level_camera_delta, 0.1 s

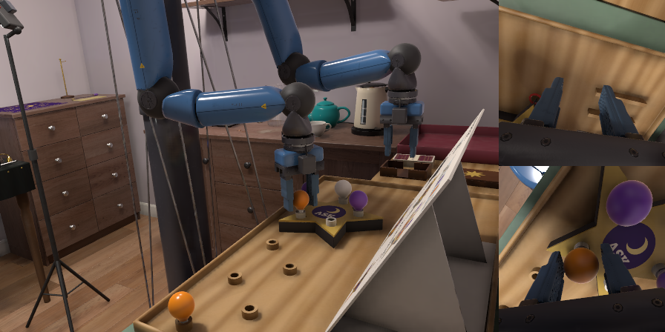R 89 346 857, 0 100 0, 93 0 36, 49. L 358 288 1008, -1 100 0, 89 0 -46, 48. Base. Camera 417, -2 29 96, 100 7 0

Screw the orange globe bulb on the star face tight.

R500499500500442500500 B500500500
